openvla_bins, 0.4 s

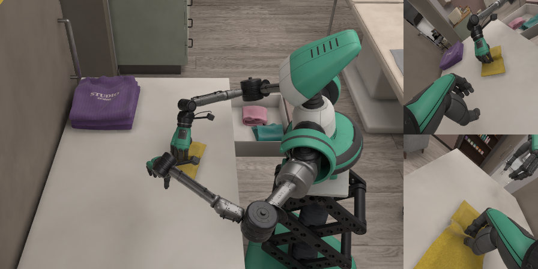R -69 99 1862, -2 74 67, -19 65 -73, 3, tips 15 32 124, 22 51 126, 5 50 126, -13 48 122, -27 49 109. L -131 160 1590, -3 72 70, 27 68 -68, 40, tips 15 -19 124, 21 -74 125, 4 -75 125, -12 -75 121, -27 -76 110. Base. Camera 2139, 1 -74 -67

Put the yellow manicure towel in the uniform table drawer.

129 123 123 128 128 128 0 128 128 128 128 128 128 128 128 128 128 128 128 128 128 128 128 128 128 128 128 128 107 128 128 128 128 128 128 128 128 128 128 128 128 128 128 128 128 128 128
